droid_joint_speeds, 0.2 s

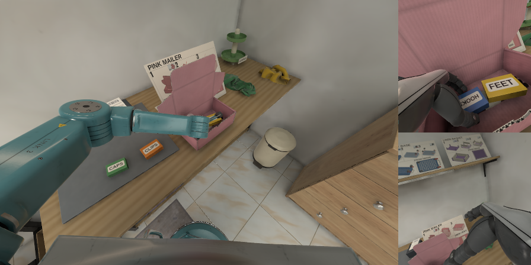R joints 119 36 -33 26 89 -98 17, 609 -338 552, -7 82 -57, 100 9 0, 96, tips 15 -12 123, 21 106 124, 4 106 125. L joints 83 11 -103 88 31 -83 143, 577 20 42, 28 -29 -91, -71 -70 0, 60, tips 15 -9 124, 21 -84 126, 4 -84 126. Torso joints 253. Base. Head 2 53. Camera 165 2 540, 61 2 -79, 3 -100 0

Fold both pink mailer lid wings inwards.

[0.00, 0.00, 0.00, 0.00, 0.00, 0.00, 0.00, 0.00, 0.000, 0.000, 0.000, 0.000, 0.000, 0.000, 0.000, 0.000, 0.000, 0.00, 0.00, 0.00, 0.00, 0.00, 0.00, 0.00, 0.34, 0.000, -0.008, 0.001, 0.000, 0.012, 0.000, 0.000, 0.006, 0.000, 0.000, 0.000, 0.000, 0.00, 0.00, 0.00]
